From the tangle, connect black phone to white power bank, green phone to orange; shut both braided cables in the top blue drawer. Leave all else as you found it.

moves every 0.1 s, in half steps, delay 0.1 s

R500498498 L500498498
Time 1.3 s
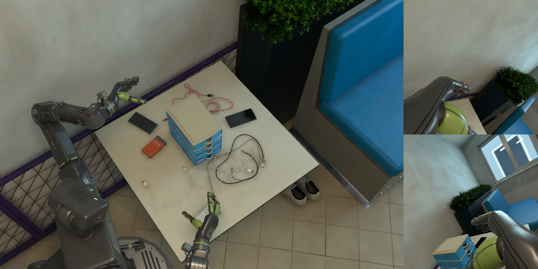C560 R490864386458526587581467548096t515488623i521606624m504606625r487607622l472604602e473926295 L436825487591530528531495405096t515512623i521394624m504394625r487393622l472396602e340845477

B501499502
B502495507
B505490513
B507486520
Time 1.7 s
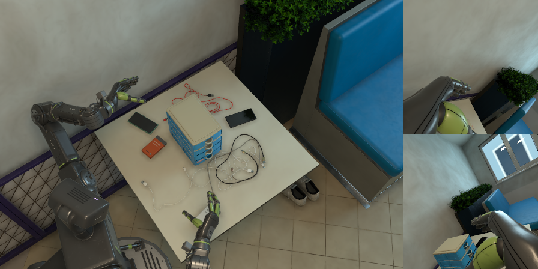C560 R490864386458526587581467549096t515488623i521606624m504606625r487607622l472604602e474926295 L435825487591530529532495405096t515512623i521394624m504394625r487393622l472396602e340845476

B510481527
B513476534
B515472540
B517468546
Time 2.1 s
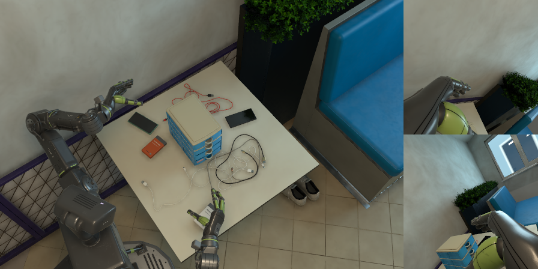C560 R495864389450526583576467556096t515488623i521606624m504606625r487607622l472604602e485926296 L431825484588530537540495409096t515512623i521394624m504394625r487393622l472396602e337844466

B520464552
B523461558
B524458562
B526455567
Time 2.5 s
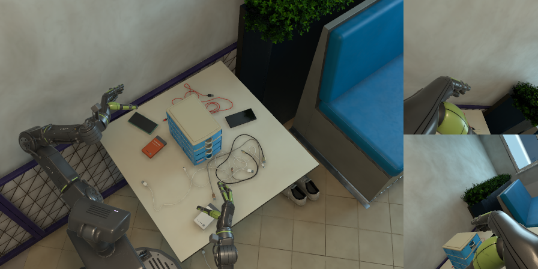C560 R503864394437526573566467568096t515488623i521606624m504606625r487607622l472604602e507926301 L425825478581530551554495416096t515512623i521394624m504394625r487393622l472396602e335845446

B528452571
B530449575
B531447578
B532445580
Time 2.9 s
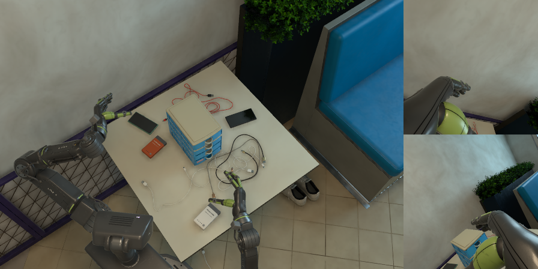C560 R511864404423526558550467580096t515488623i521606624m504606625r487607622l472604602e535926313 L417825469568530567571495430096t515512623i521394624m504394625r487393622l472396602e336845420

B533444582
B534443584
B534443586
B534442586
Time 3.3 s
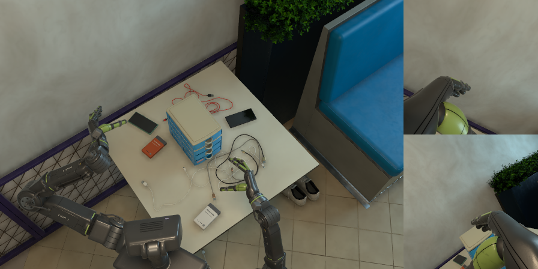C560 R519864417411526537528467590096t515488623i521606624m504606625r487607622l472604602e564926335 L412825457549530582586495449096t515512623i521394624m504394625r487393622l472396602e345845389

B535442585
B535443585
B534444584
B532444582
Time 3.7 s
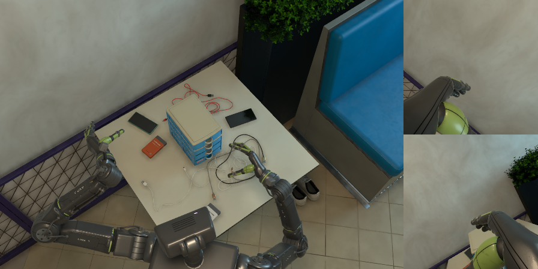C560 R523864432404526514505467594096t515488623i521606624m504606625r487607622l472604602e587926364 L409825443527530591596495473096t515512623i521394624m504394625r487393622l472396602e362845361

R500500502 B531446579
B531448577
B529450573
B527453569
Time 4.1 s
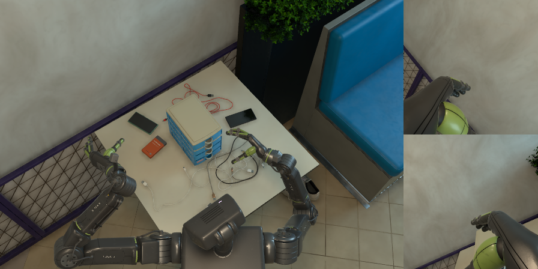C560 R523864446404526491482467593096t515488623i521606624m504606625r487607622l472604602e602926396 L410825430505530595600495496096t515512623i521394624m504394625r487393622l472396602e384845339

B526456565
B524459561
B521462556
B519466550
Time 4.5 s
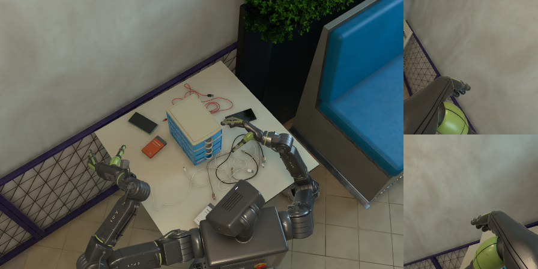C560 R521865458407526473465467588096t515488623i521606624m504606625r487607622l472604602e608926424 L413825421487530594599495515096t515512623i521394624m504394625r487393622l472396602e405845325

B517470544
B514474537
B511478531
B509482525
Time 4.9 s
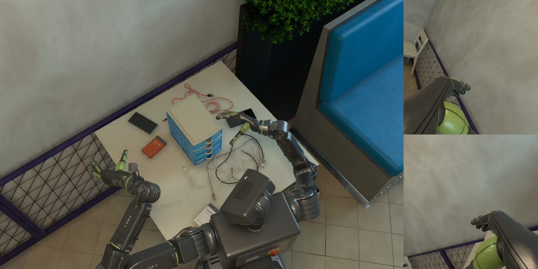C560 R518865465411526461454467583096t515488623i521606624m504606625r487607622l472604602e609926444 L416825415475530592596495528096t515512623i521394624m504394625r487393622l472396602e421845319

B507487518
B504492511
hold
hold
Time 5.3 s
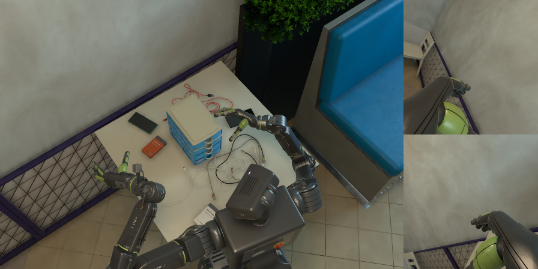C560 R517865468413525457450467580096t515488623i521606624m504606625r487607622l472604602e608926452 L417825413471530591595496532096t515512623i521394624m504394625r487393622l472396602e428845317

hold
Rm500499500
Ri498500500m500485500r500492501l500499501
Ri496500500m500453485r500462496l502480507
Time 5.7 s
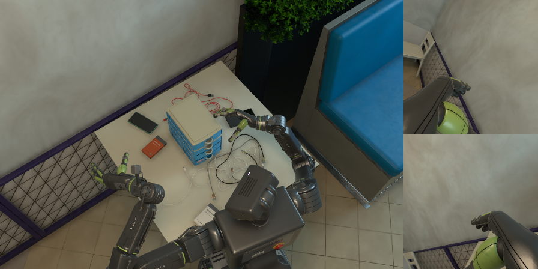C560 R517864467413526457450467580096t515488623i521606624m504606625r487607622l472604602e608926452 L416825412471530591595495532096t515512623i521394624m504394625r487393622l472396602e428845316

Ri495500500m501444465r502437471l505448498
Rm502457453r502446450l507437471
Ri498500500m502481463r502472451l505457452
Rm501495482r501495472l502486460
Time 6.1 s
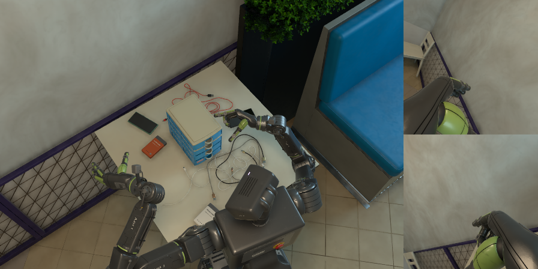C560 R517864468413526457450467580072t515488623i516604624m505546585r489541584l478543590e608926452 L417825412471530591595495532096t515512623i521394624m504394625r487393622l472396602e428845316

Rm501499494l500500482
Rr500501497
R506506508506504494500t500504501i500496501m500500499r500500498l501500498
R512520522514510486500t500517504i500483504m500500497r500500497l501500497
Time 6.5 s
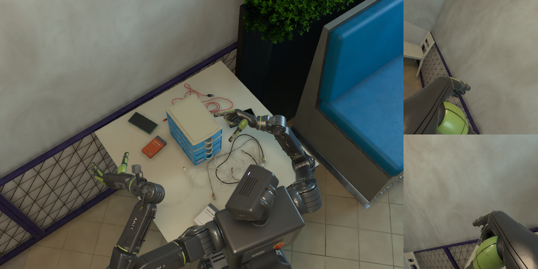C560 R517865468413526457450467580072t515488623i516605624m506544575r490541567l478539561e608926452 L417825412471530591595495532096t515512623i521394624m504394625r487393622l472396602e428845316

R516530532520514480500t500510503i500491503m500500499r500500499l500501498
R516534534522516476500t500498499i500503499m500500501l500501500
R516534534522518476500r500500501l500500501
R516536534524518476500m500500501
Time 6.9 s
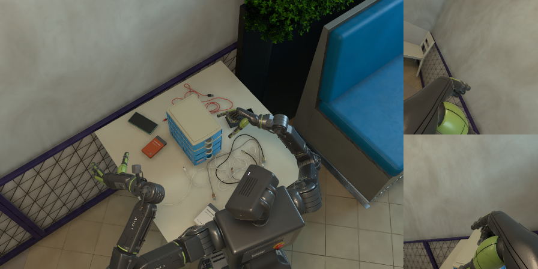C560 R520872475415545472454463580060t515496625i516598626m506544574r490541566l478539559e614923453 L417825412471530591595495532096t515512623i521394624m504394625r487393622l472396602e428845316

R516536534524518476500
R516534534522518476500t500499500
R514534532522516476500
R514534532524516476500e510496498
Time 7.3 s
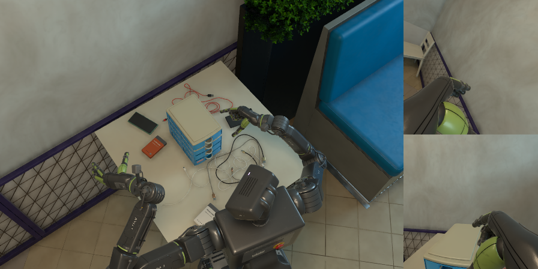C560 R523880482421560489457457579067t515491623i516603625m506544574r490540566l478539560e619920454 L417825412471530591595495532096t515512623i521394624m504394625r487393622l472396602e428845316

R514536534524518476500
R512538534522518476500
R512536534522516476500
R514536532522516478500
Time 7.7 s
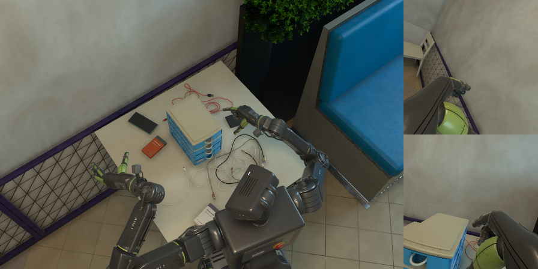C560 R526889491435575513458451576068t515491624i516603624m506544574r490540566l478539560e621919453 L417825412471530591595495532096t515512623i521394624m504394625r487393622l472396602e428845316

R514540536520516478500
R514544540514516478500
R518548546504514482500
R520554552494510486500
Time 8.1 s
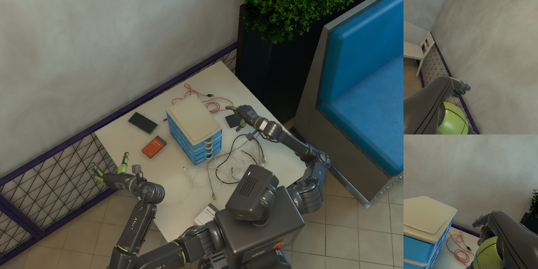C560 R529897499448581528458448574068t515491624i516603624m506544574r490540566l478539560e623919453 L417825412471530591595495532096t515512623i521394624m504394625r487393622l472396602e428845316

R524562562484508490500e502504498
R526566568474506494500e496502502
R526568572466506498500
R528568574464506498500
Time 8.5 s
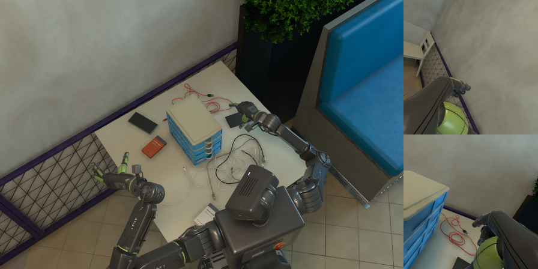C560 R535913513457588519460462583068t515491624i516603624m506544574r490540566l478539560e623919452 L417825412471530591595495532096t515512623i521394624m504394625r487393622l472396602e428845316

R528572572464506498500
R528572572464506498500
R524570566468504498500
R520568554474504498500e464496516
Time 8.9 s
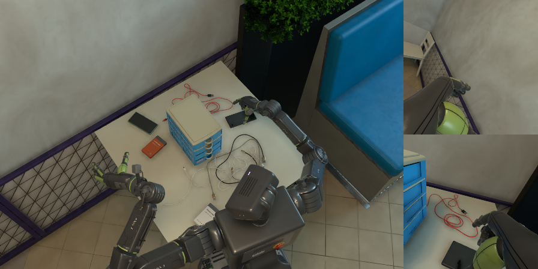C560 R540929528459591496463487592068t515491624i516603624m506544574r490540566l478539560e620917456 L417825413471530591595495532096t515512623i521394624m504394625r487393622l472396602e428845316

R514564536484504498500
R508560516492502498500
R504544504
R502520498
